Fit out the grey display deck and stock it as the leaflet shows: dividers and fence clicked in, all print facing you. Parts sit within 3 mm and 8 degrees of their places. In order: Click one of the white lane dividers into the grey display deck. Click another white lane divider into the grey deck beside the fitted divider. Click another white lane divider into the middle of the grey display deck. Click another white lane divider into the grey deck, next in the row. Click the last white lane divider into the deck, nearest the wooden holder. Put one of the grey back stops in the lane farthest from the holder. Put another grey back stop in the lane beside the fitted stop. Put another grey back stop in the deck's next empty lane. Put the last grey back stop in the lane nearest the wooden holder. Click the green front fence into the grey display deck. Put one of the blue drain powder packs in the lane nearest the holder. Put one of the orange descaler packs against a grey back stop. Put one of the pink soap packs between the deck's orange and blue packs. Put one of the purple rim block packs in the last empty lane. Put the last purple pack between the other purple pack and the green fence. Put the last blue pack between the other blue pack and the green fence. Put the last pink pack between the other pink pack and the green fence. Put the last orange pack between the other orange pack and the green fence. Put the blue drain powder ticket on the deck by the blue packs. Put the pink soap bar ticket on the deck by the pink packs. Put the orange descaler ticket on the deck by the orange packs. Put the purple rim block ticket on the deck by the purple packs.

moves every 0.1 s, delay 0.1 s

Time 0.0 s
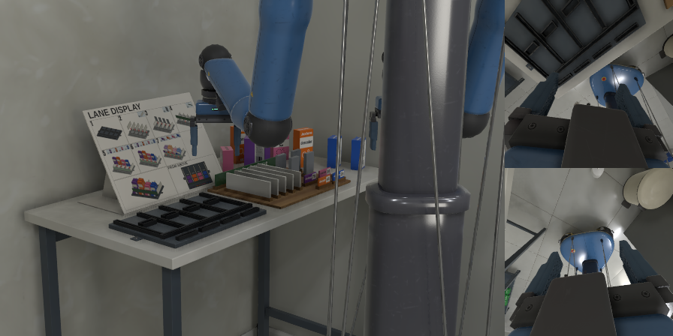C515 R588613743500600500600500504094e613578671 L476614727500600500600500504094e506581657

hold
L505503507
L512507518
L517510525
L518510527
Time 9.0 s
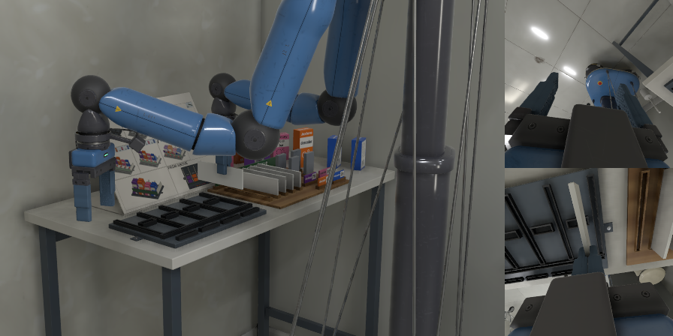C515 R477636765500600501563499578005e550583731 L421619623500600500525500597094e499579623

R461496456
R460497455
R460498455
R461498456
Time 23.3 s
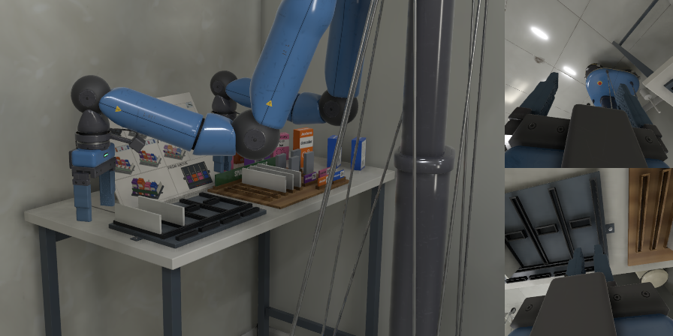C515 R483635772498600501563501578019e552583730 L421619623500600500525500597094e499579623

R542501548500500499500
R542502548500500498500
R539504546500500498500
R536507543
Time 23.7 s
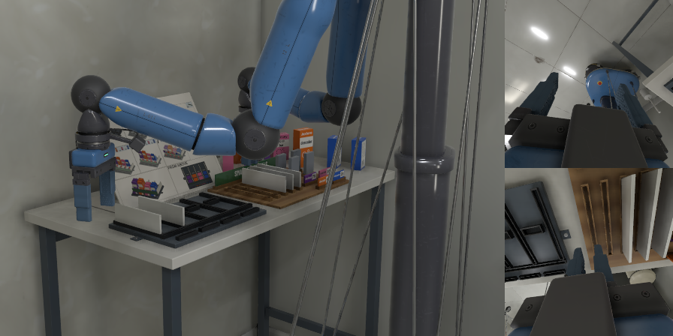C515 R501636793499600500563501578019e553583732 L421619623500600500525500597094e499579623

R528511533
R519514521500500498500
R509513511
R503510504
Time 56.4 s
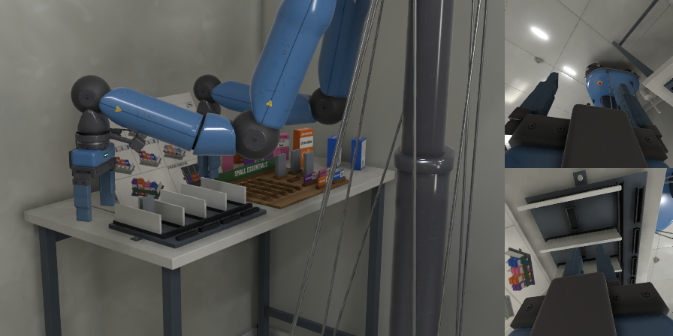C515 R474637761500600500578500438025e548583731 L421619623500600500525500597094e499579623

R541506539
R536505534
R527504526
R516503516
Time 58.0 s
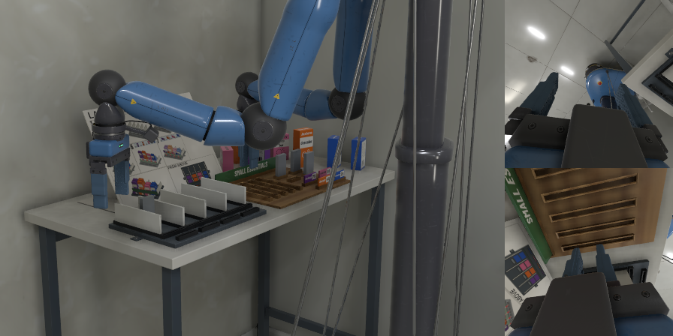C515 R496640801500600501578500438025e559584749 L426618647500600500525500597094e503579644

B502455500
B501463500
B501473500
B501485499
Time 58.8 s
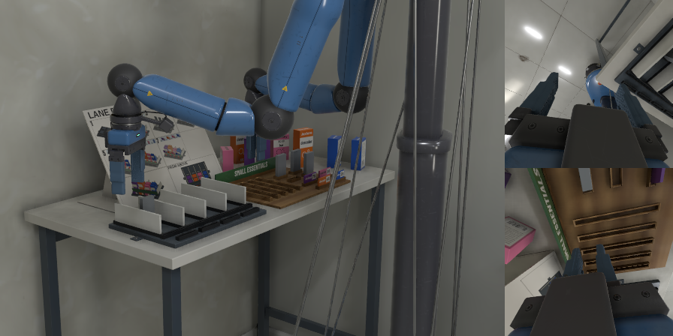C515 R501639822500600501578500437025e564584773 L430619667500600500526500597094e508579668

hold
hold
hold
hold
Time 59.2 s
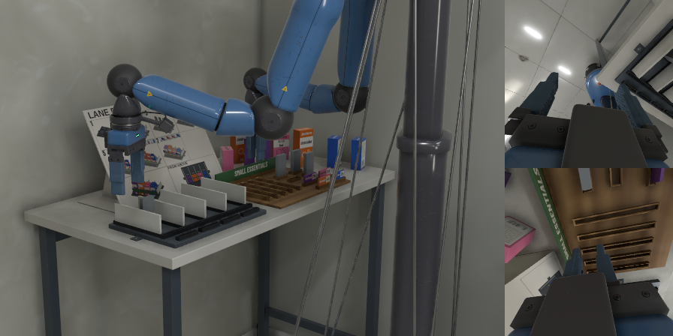C515 R501640823500600500578500437025e564584773 L430618668500600500526500597094e508579668

hold
R509494507
R519489517
R528485527
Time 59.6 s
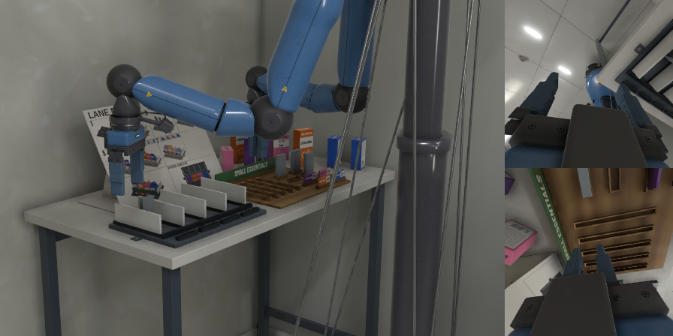C515 R505637826500600501578500437025e565584773 L430619667500600500526500597094e508579668

R535483532
R531487529
R524494522500500500500
R515505514
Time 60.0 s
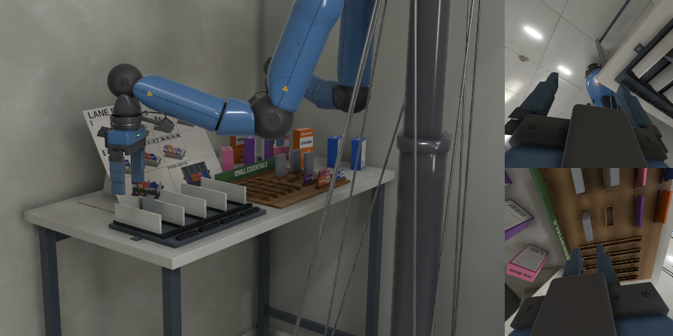C515 R517632837500600500578500437025e565584773 L431618668500600500526500597094e508579668

R508513507
R503513503
R501509501
R501504501
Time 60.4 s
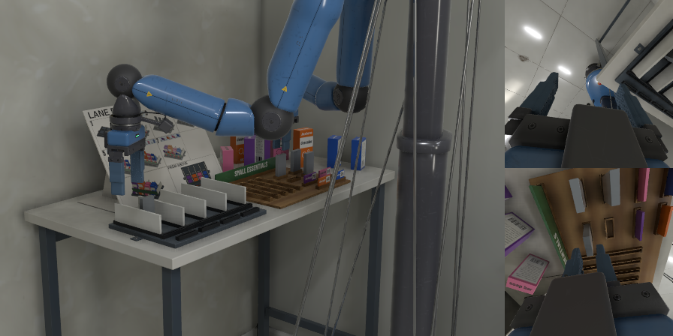C515 R520637840500600500578500437025e564584774 L430619667500600500526500597094e508579668

R501501500
hold
hold
R499512500
R499523500
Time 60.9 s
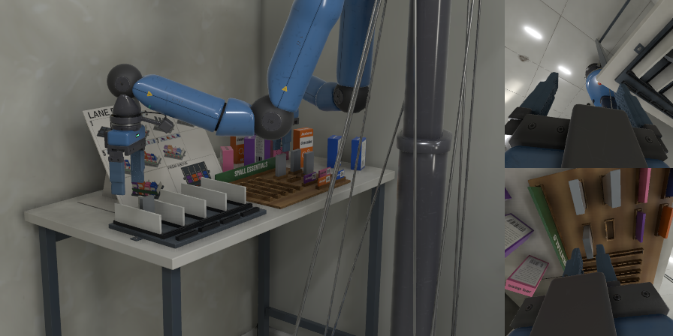C515 R521637840500600500578500437025e564584773 L430619667500600500526500597094e508579668

R500520500
R500512500500500500481
hold
R500501500
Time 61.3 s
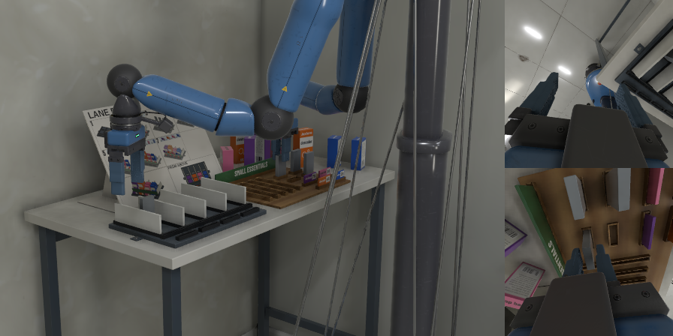C515 R520646840500600500578500437025e564584774 L430619668500600500526500597094e508579668

hold
hold
hold
R500498500
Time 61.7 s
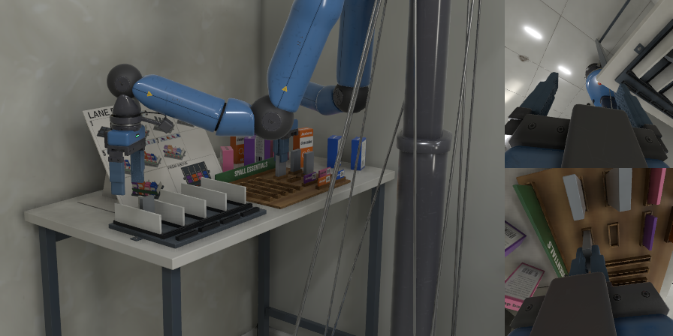C515 R520646840500600500578500437011e564584774 L430619667500600500526500597094e508579668

R500489500
R500479499
R497476494
R491477488
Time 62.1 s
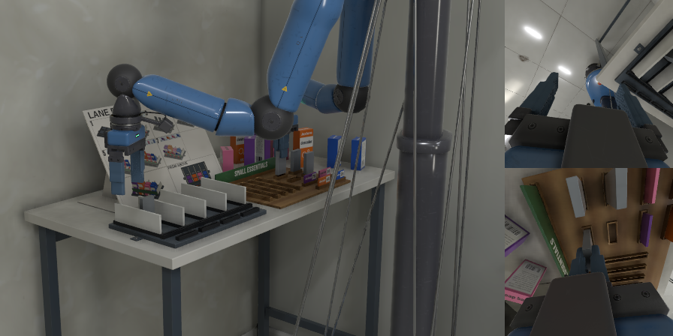C515 R520640840500600500578500437011e565584773 L430619668500600500526500597094e508579668

R482478476500500501500
R473479464
R468481457500500501500
R465482453500501502500
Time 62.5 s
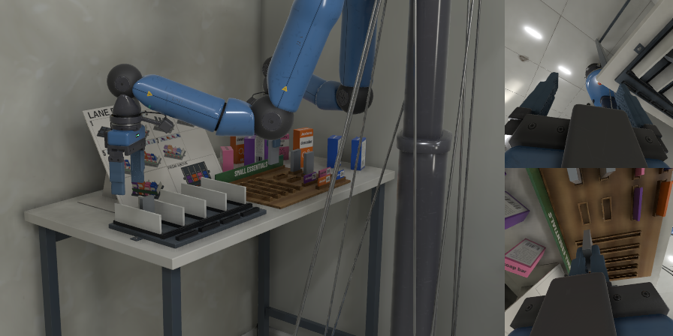C515 R511630827499600501578501437011e567584770 L430619668500600500526500597094e508579668

R464484451
R464485451499500502500
R463486452
R463487451499500502500
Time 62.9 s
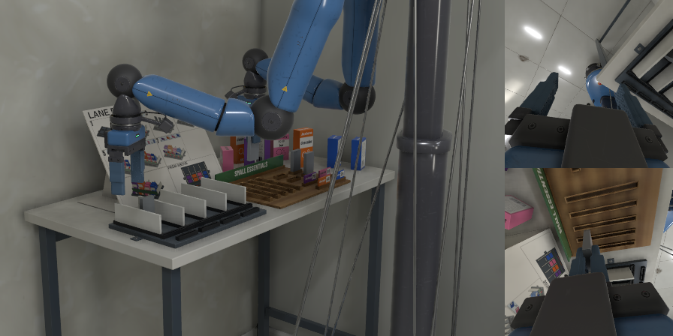C515 R497624808497600502578503437011e567584771 L430619667500600500526500597094e508579668

R463487451500499502500
R463487451500499502500
R463488451
R463489450500499501500
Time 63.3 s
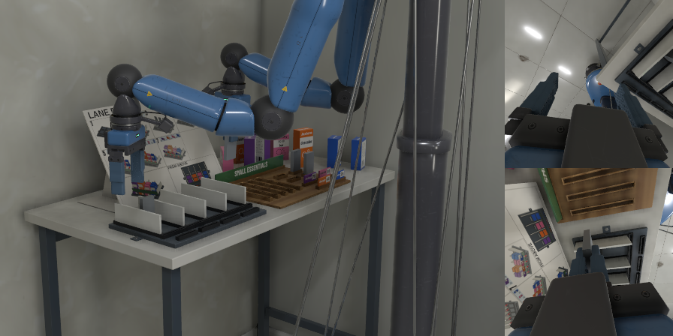C515 R481618787495600503578506438011e559583773 L430619668500600500526500597094e508579668

R463491450500498500500
R462493451
R462496451500499499500
R464501452500498498500
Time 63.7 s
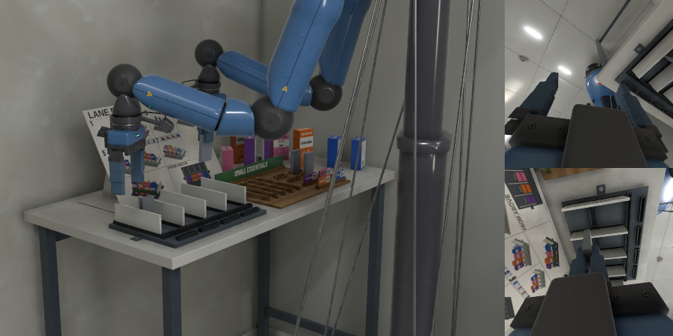C515 R463614762495600503579506439011e539579768 L430619667500600500526500597094e508579668

R469509458499499498500
R474518465499500498500
R478530471498502499500
R482539476497503500500
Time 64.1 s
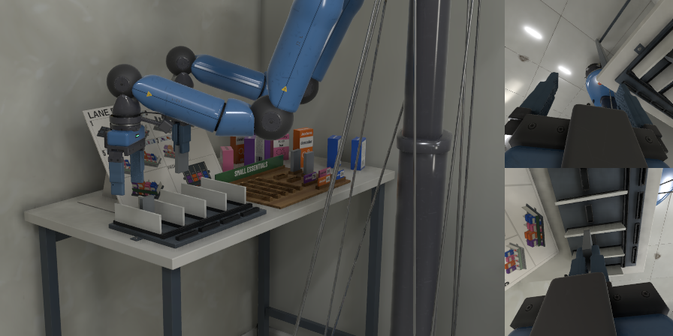C515 R450620744500600503580502440011e526574761 L430619667500600500526500597094e508579668

R487539483498502500500
R492534490498501500500
R496524496
R499513500
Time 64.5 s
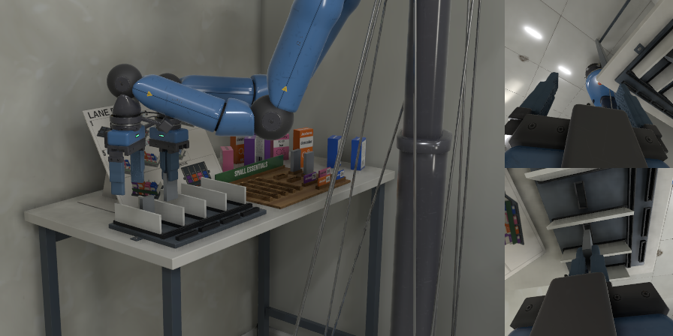C515 R446636737501600500578499438011e522571759 L430619667500600500526500597094e508579668

R500505500500501501500
hold
hold
hold
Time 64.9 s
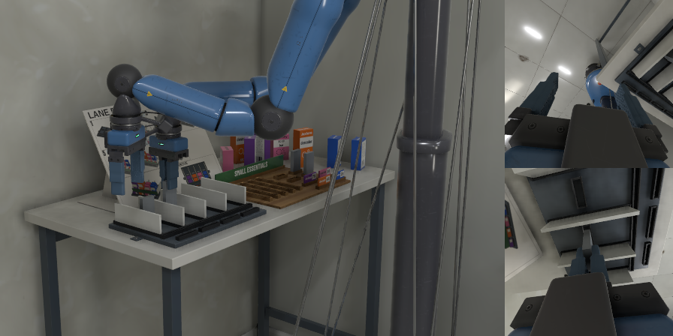C515 R445638737500600500578500437011e522571759 L430619667500600500526500597094e508579668

R500506501
R499512501
R499514501
R500513500
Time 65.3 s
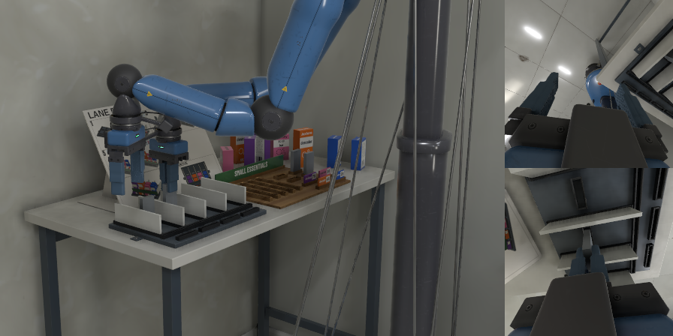C515 R445641737500600500578500437011e521571759 L430619667500600500526500597094e508579668

R501510500
R501506500500500500500
hold
R501502500
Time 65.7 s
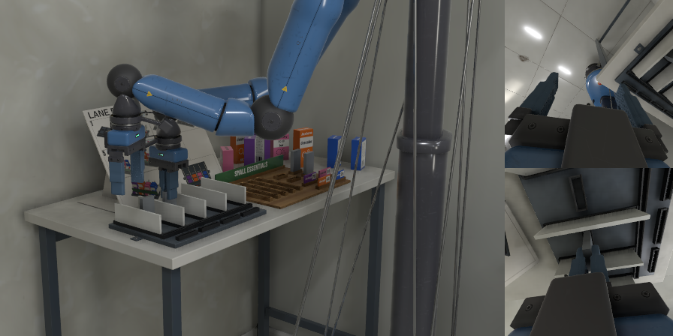C515 R445645737500600500578500437011e520570759 L430619667500600500526500597094e508579668

hold
hold
R501502500500500500514
hold
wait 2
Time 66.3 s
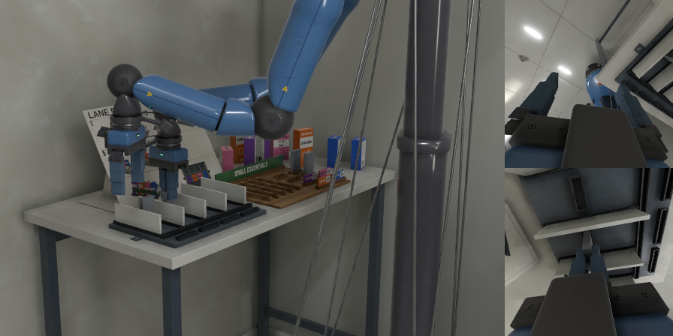C515 R445645737500600501578500437016e520571759 L430619667500600500526500597094e508579668

hold
R500500500
R500493500
R500480500
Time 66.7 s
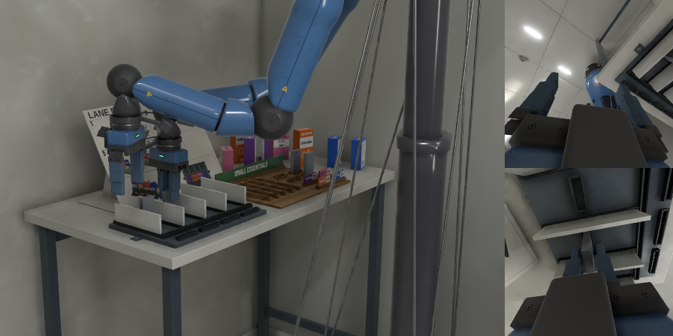C515 R445644737500600500578500437025e521571759 L430619667500600500526500597094e508579668

R503474503
R507476507
R515482516
R525487529
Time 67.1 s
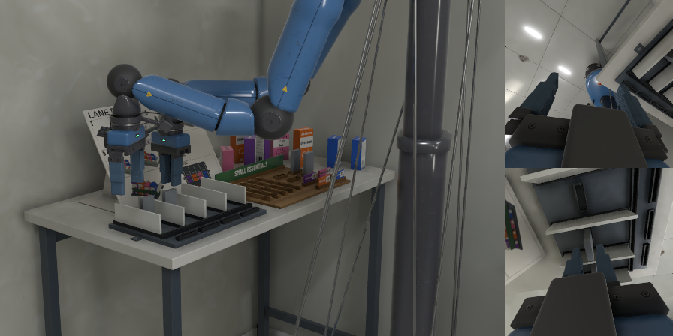C515 R448634741500600500578501437025e526574761 L430619667500600500526500597094e508579668

R534491539
R540494544
R543496547
R543497548
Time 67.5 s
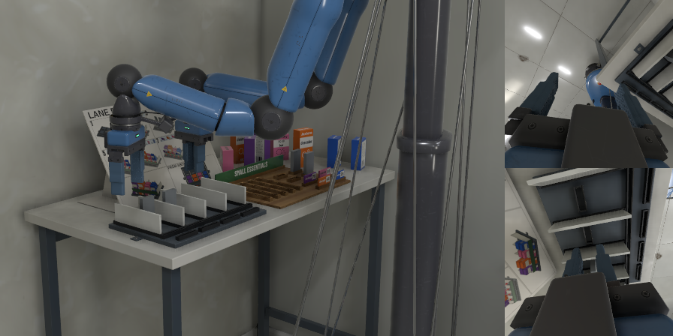C515 R465631760499600500578501437025e544581769 L430619668500600500526500597094e508579668

R543498547
R543499547
R543499548
R543499548
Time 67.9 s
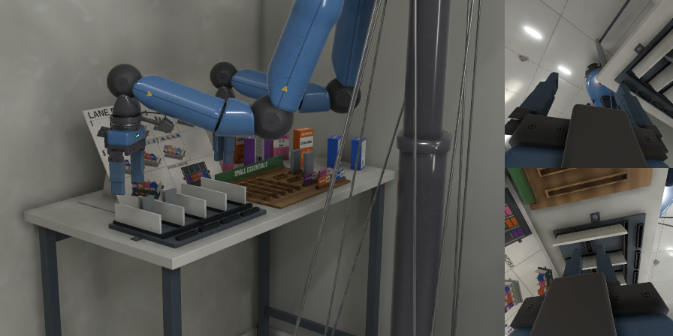C515 R483630781499600500578500437025e562584772 L430619667500600500526500597094e508579668

R543500548
R543500548
R543500548
R542500547
